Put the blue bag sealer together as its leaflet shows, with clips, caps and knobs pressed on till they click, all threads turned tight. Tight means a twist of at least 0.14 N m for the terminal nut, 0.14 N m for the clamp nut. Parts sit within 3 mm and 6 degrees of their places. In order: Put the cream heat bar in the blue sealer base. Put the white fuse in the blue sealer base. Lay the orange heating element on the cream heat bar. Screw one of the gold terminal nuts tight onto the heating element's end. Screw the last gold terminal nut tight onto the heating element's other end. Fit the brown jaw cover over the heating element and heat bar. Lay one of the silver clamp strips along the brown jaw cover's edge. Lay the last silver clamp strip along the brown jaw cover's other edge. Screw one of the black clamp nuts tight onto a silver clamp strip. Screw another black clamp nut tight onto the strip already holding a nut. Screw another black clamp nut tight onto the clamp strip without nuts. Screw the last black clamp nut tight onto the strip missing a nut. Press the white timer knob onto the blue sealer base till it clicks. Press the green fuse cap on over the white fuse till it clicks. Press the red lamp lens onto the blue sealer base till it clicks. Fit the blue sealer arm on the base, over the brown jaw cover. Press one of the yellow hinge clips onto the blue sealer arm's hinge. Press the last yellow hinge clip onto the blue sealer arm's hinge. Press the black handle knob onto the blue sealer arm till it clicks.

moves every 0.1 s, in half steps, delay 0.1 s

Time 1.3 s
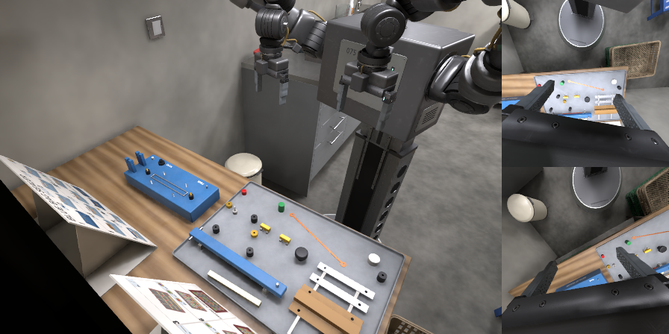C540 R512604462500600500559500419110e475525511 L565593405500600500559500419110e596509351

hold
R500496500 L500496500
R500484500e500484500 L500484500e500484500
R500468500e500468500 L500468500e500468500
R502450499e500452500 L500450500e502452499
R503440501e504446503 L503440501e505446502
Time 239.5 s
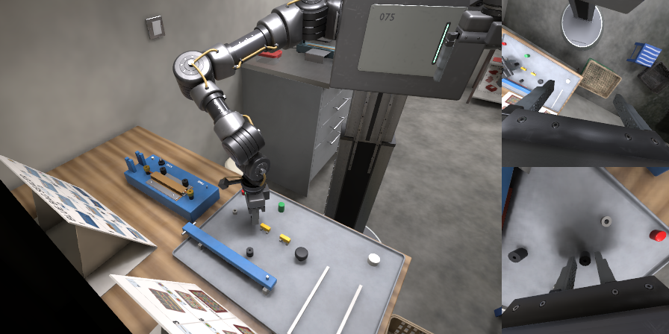C540 R497673394500600500482500598035e460573431 L613565393500600500596500471110e671481369

R500498500499500498466
hold
hold
hold
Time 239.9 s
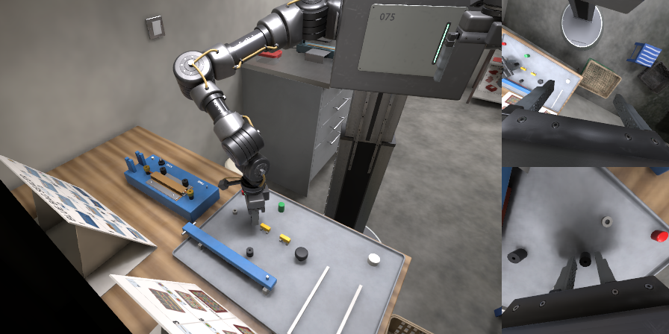C540 R497674393500600499482501598030e460573431 L613565393500600500596500471110e671481369

hold
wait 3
R500496500
R498488501500498500500
R487468505500486500500
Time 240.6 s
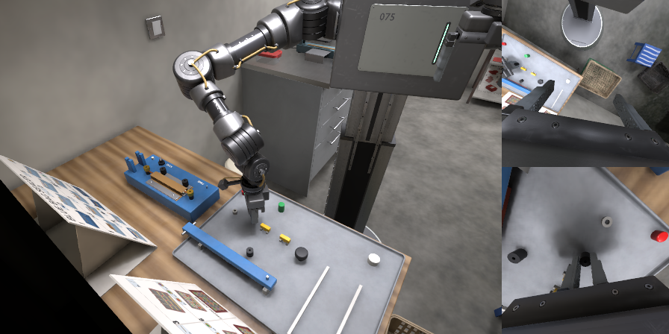C540 R497673394500600499482501598019e460573431 L613565393500600500596500471110e671481369

R471446508501468502500
R440434515501438502500
R415432523500412500500
R397440527502396499500
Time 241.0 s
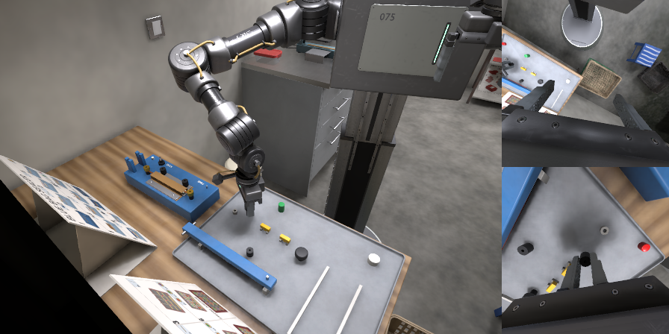C540 R492665395500600499464500593019e456567435 L613565393500600500596500471110e671481369

R391446528500388500500
R388454527500384500500e473454570
R389462529500384500500e478460567
R391468528500384500500e484466553
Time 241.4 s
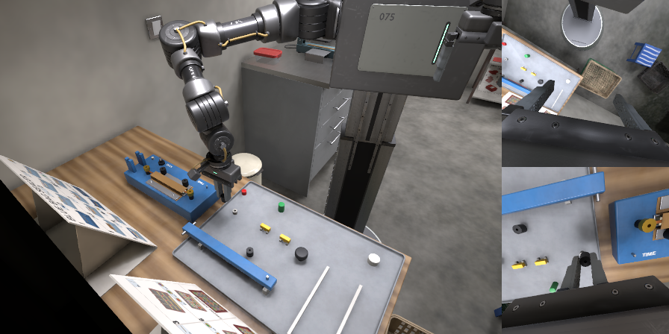C540 R472655400501600500412501548019e450557449 L613565393500600500596500471110e671481369

R389474529499384503500e487474549
R388482527498382501500e491480545
R391488528498386501500e492488533
R398498525500394500500e498490519
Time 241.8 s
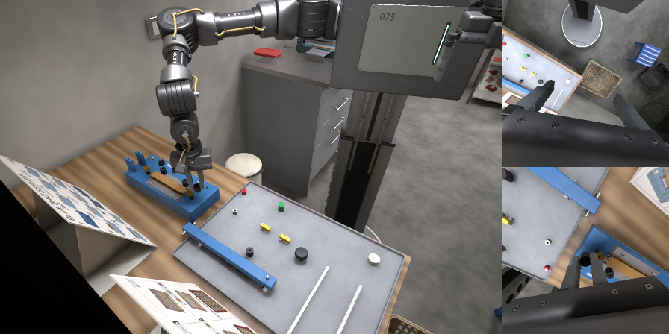C540 R451650405501600500403501476019e447552459 L613565393500600500596500471110e671481369

R412510522499406503500e497498508
R435526517499430503500e499506498
R458534510499454503500e502508490
R478532505500476500500e504512489
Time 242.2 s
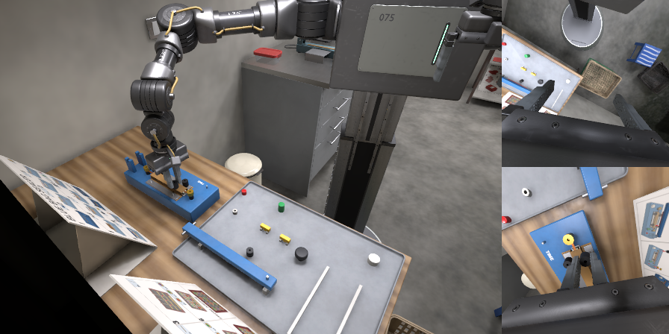C540 R435651410501600500434500425019e447551461 L613565393500600500596500471110e671481369

R492524502e502512490
R500514500e502510499
R502504499e502498499
Re501496497
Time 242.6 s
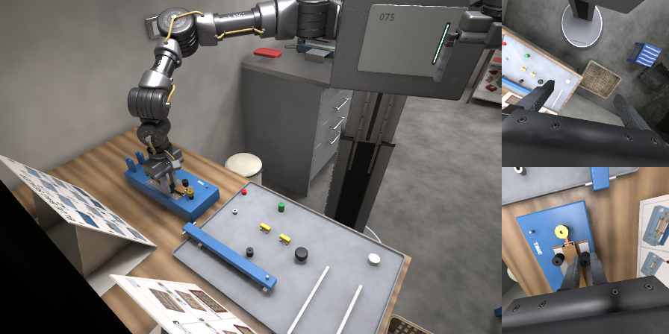C540 R432656410501600500443500418019e447553460 L613565393500600500596500471110e671481369

hold
hold
hold
hold
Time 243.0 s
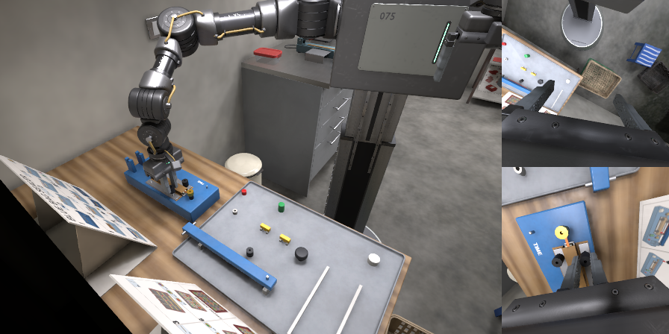C540 R432656410501600500443500418019e447553459 L613565393500600500596500471110e671481368

R501500502
R503502501
R502504499
R502508499
R502508499
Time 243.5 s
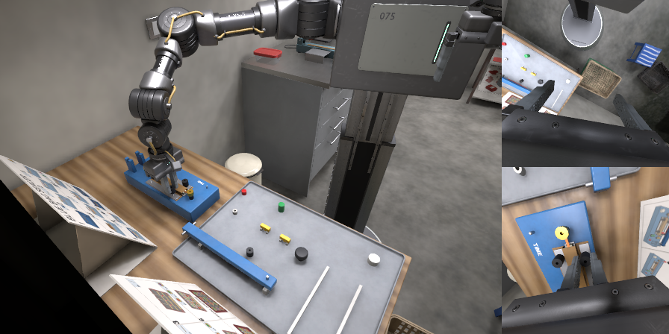C540 R432657410501600500442500418019e447553459 L613565393500600500596500471110e671481369

R500510500
R500508500
R500508500
R500506500
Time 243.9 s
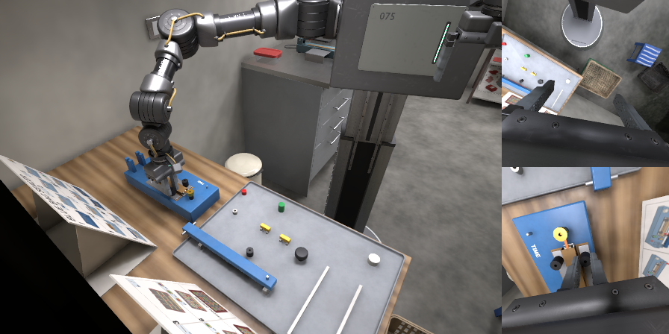C540 R432659410501600500442500418019e447554458 L613565393500600500596500471110e671481369

hold
R501502502501500502500
hold
hold
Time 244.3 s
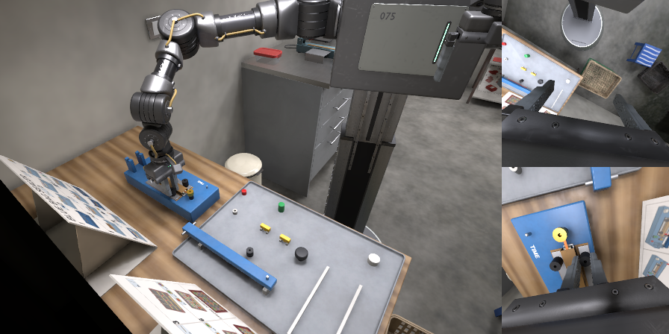C540 R432659410500600500442500418019e447554458 L613565393500600500596500471110e671481369

R500502500500546500500
R500502500500592500500
R500502500500626500500
R498502501499630498500
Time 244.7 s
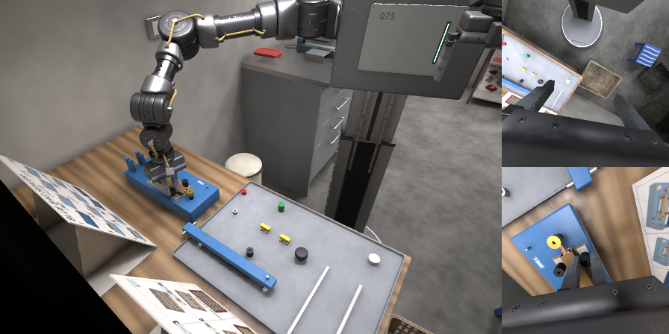C540 R432659410500600500418500443019e447555458 L613565393500600500596500471110e671481369

R498502501499632498500
R498502501500632500500
R498502501500632500500
R498502501500632500500
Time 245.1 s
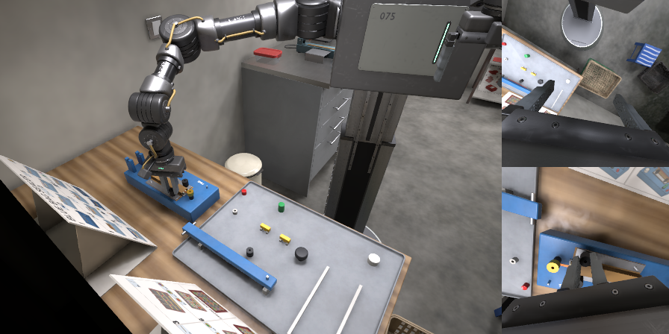C540 R432659410500600500403500523019e447558460 L613565393500600500596500471110e671481369

R499502503500630500500
R499502503500630500500e499508503
R499502503502630499500
R499502503502632499500
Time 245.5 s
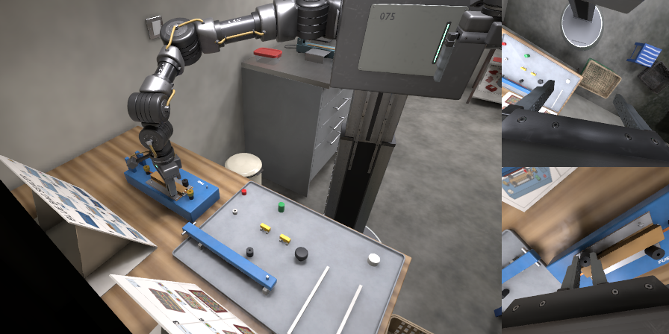C540 R432659410500600500452500588019e447560461 L613565393500600500596500471110e671481369

R499502503500632500500
R499502503500632500500
R499502503500630500500
R501502502499630498500e500506500
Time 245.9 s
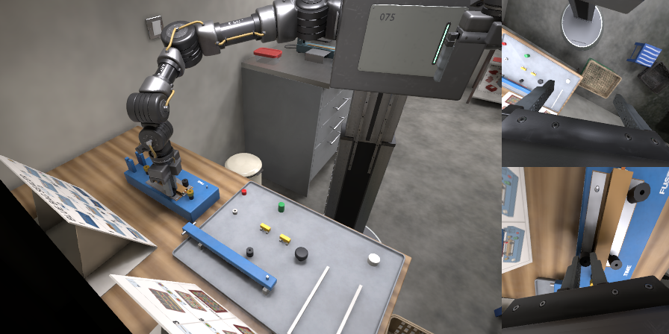C540 R432659410500600500534500594019e448562462 L613565393500600500596500471110e671481369

R501502502499630498500
R501502502500630500500
R501502502500630500500
R501502502500630500500
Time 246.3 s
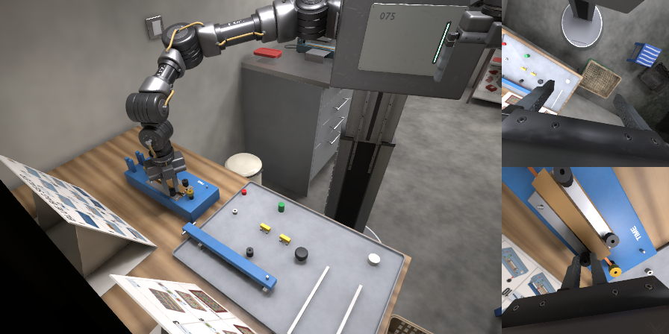C540 R432659410500600500593500537019e448563462 L613565393500600500596500471110e671481368

R501502502500630500500
R501502502500630500500
R501502502500630500500e501506502
R500502500500630500500
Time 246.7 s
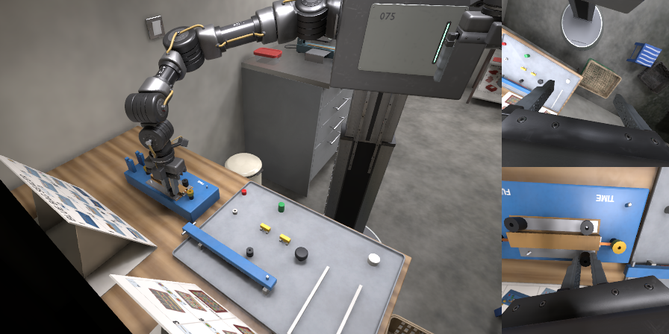C540 R432659410500600500590500456019e448565463 L613565393500600500596500471110e671481369

R500502500500630500500
R500502500500622500510
R500502500499584498508
R500502500500540500500
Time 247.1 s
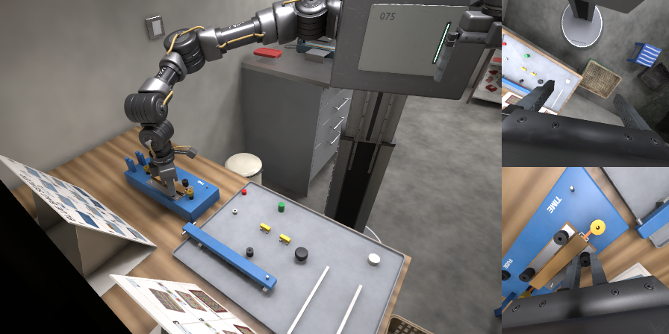C540 R432659410500600500530500405021e448567463 L613565393500600500596500471110e671481369

R500502500500510500500
R502500499500494500500
R502498499500452500500
R500498500500408500500
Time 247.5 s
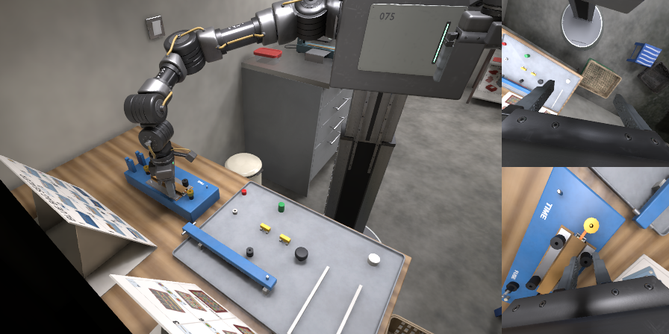C540 R432660410500600500524500403027e449568463 L613565393500600500596500471110e671481369

R500498500500378500500
R501500502500370500500e496484497
R500500500500370500500
R500500500500370500500
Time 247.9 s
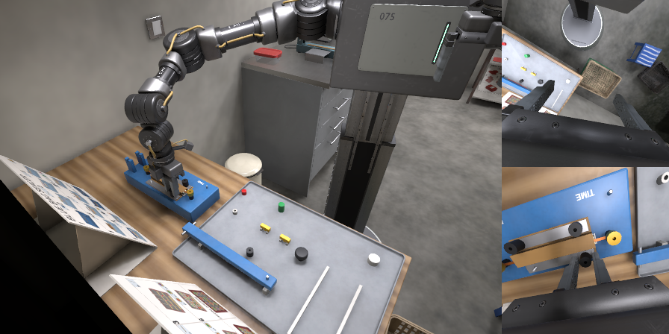C540 R432660410500600500584500446027e448566463 L613565393500600500596500471110e671481369

R500500500500370500500
R500500500500368500500
R500498500498368501500
R500498500500368500500
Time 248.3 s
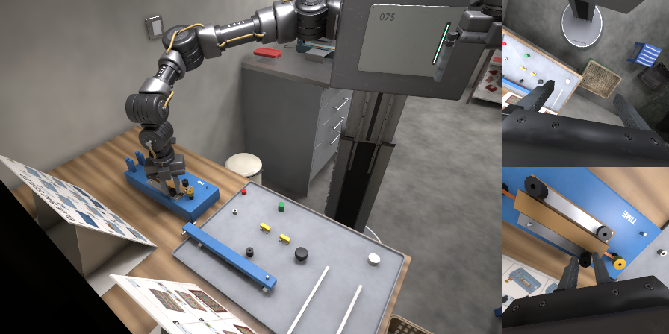C540 R432660410500600500596500527027e448564462 L613565393500600500596500471110e671481369

R501500502500370500500e499486498
R500500500500370500500
R500500500500370500500
R500500500498368501500
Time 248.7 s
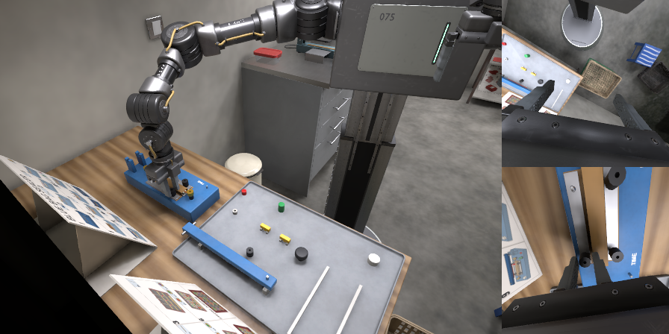C540 R432660411500600500544500590027e448562462 L613565393500600500596500471110e671481369

R500500500498368501500
R501500502500370500500
R500500500500370500500e499486489
R499498498500368500500
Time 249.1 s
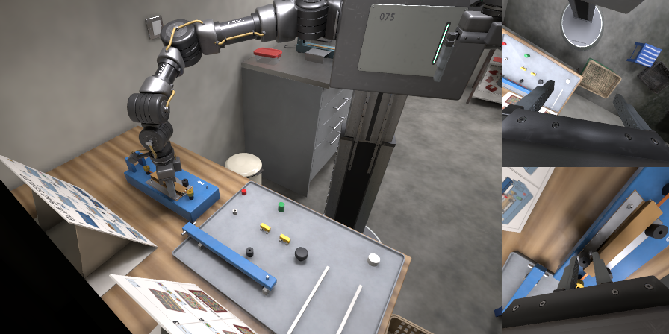C540 R432660411500600500461500592027e447561462 L613565393500600500596500471110e671481369

R500498500498370501500
R502500499498370501500
R500500500500368500500
R500500500501368502500
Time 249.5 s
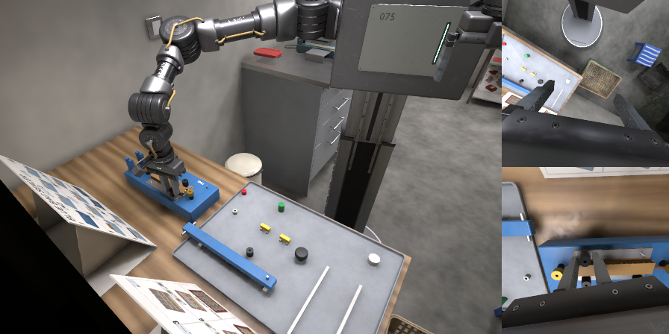C540 R432660410500600500405500532027e447558461 L613565393500600500596500471110e671481369

R499498498500368500500
R500500500500368500500e501482493
R500500500500370500500
R501500502500378500500
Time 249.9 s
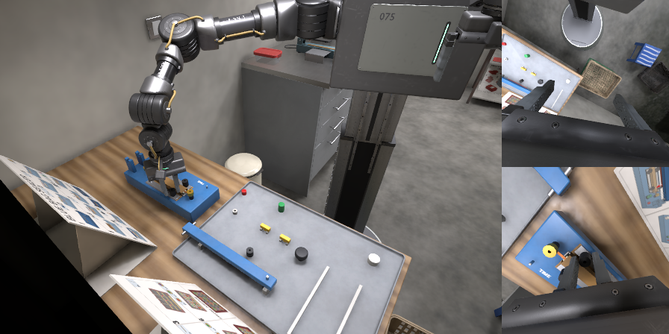C540 R432660410500600500413500450027e447556459 L613565393500600500596500471110e671481369

R501500502500416500500
hold
hold
R500500500500500500500
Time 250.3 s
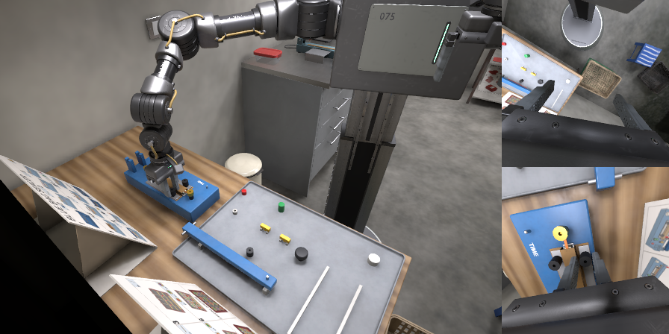C540 R432660410500600500446500416027e447555458 L613565393500600500596500471110e671481369

hold
R502498499500500500488
hold
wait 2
R500500500500526500500
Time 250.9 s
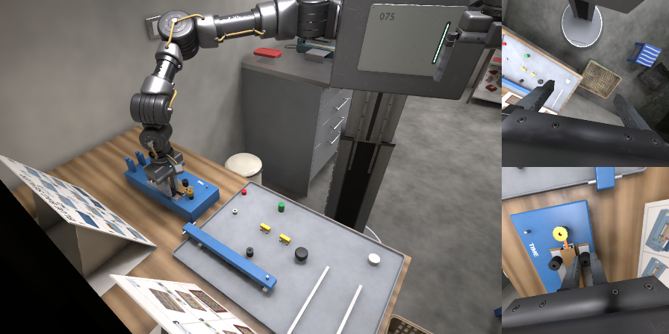C540 R432660410500600500446500416019e447555458 L613565393500600500596500471110e671481369

R500500500500570500493
R500500500500610500504
R500500500500626500500
R498500501500630500500
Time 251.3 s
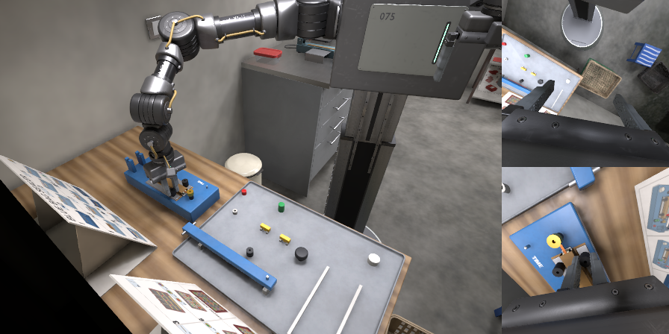C540 R432660410500600500419500441019e447556459 L613565393500600500596500471110e671481369

R498500501500632500500
R498500501500632500500e500506504
R498498501500632500500
R498498501500630500500
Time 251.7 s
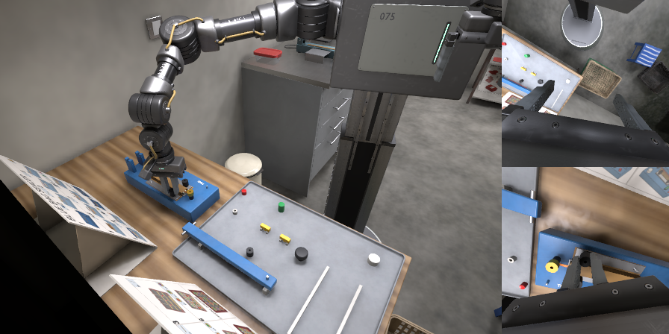C540 R432660410500600500402500521019e447558460 L613565393500600500596500471110e671481369

R498498501500632500500
R499498503500632500500
R499498503500632500500
R499498503500632500500
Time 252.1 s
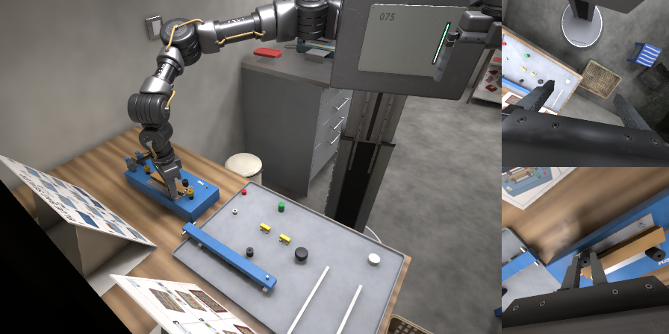C540 R432660410500600500451500587019e447560461 L613565393500600500596500471110e671481369

R501498502500632500500
R501498502500632500500e500504504
R501498502500630500500
R501498502500632500500
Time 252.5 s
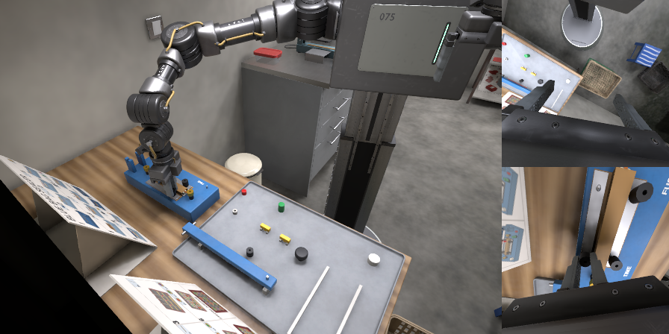C540 R432660410500600500532500595019e448562462 L613565393500600500596500471110e671481369

R501498502500632500500
R501498502500632500500
R501498502500630500500
R501498502499630498500
